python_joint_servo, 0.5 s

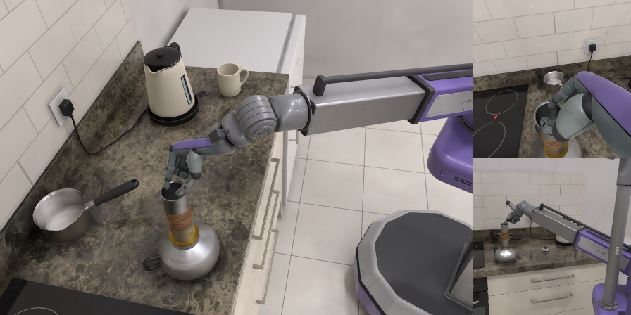R joints -60 105 279 -19 -53 81, 530 785 278, 1 69 -73, 100 -2 0, 6, tips 15 30 122, 16 65 123, 7 36 86, -8 30 76, -18 32 67. Torso joints 620. Base. Camera 59 1138 946, 44 -53 -72, -81 -58 -7
arm.servo_j([-1.049, 1.831, 0.279, -0.333, -0.934, 1.407])
arm.gripper.move(0.006)
arm.move_thumb(0.015, 0.030, 0.122)
arm.move_index(0.016, 0.065, 0.123)
arm.move_middle(0.007, 0.036, 0.086)
arm.move_ring(-0.008, 0.030, 0.076)
arm.move_little(-0.018, 0.032, 0.067)
torso.move(0.620)
base.move(0.000, 0.000, 0.000)

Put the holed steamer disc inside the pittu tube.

arm.servo_j([-1.043, 1.848, 0.275, -0.323, -0.948, 1.393])
arm.gripper.move(0.007)
arm.move_thumb(0.015, 0.029, 0.122)
arm.move_index(0.015, 0.065, 0.123)
arm.move_ring(-0.009, 0.032, 0.078)
arm.move_little(-0.018, 0.032, 0.070)
